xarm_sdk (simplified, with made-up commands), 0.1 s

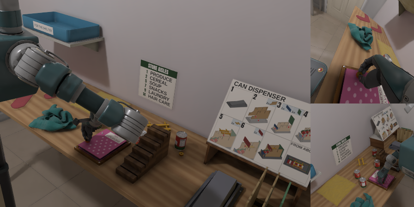R 326 -3 51, -1 0 -100, 15 99 0, 7, tips 13 40 122, 23 62 124, 7 63 125, -10 41 58, -21 40 52. Base. Camera -226 -974 861, 63 62 -47, 73 -68 10
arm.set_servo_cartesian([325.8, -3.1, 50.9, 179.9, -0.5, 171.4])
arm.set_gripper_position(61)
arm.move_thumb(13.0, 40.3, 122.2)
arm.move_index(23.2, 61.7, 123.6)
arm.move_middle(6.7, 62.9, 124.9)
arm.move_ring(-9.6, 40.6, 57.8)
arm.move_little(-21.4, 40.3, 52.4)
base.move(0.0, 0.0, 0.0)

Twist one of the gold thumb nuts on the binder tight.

arm.set_servo_cartesian([324.9, -1.7, 47.7, 179.8, -0.6, 148.3])
arm.set_gripper_position(0)
arm.move_thumb(18.1, 61.1, 112.6)
arm.move_index(22.1, 54.5, 121.6)
arm.move_middle(5.8, 51.4, 119.7)
arm.move_ring(-9.7, 40.8, 57.6)
arm.move_little(-21.4, 41.3, 51.5)
base.move(0.0, 0.1, 0.0)
